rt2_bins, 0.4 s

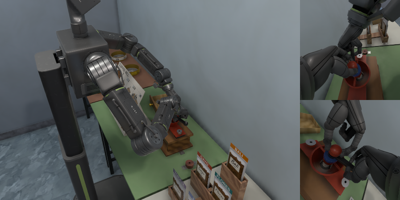R 447 -154 184, 0 10 -100, 97 26 2, 5, tips 16 26 90, 15 49 92, 6 37 53, -9 36 47, -18 35 43. L 433 -99 211, -29 -18 -94, -53 85 0, 21, tips 16 -23 105, 19 -56 105, 4 -56 104, -8 -34 48, -18 -34 44. Base. Camera -102 -1066 1058, 32 76 -57, 91 -42 -5

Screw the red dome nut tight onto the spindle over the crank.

0 128 128 128 128 128 128 255 128 128 128 128 128 128 128 128 128 128 128 128 128 128 128 129 127 128 129 128 79 239 127 127 127 128 129 128 128 129 127 127 127 127 128 127 127 128 128 128
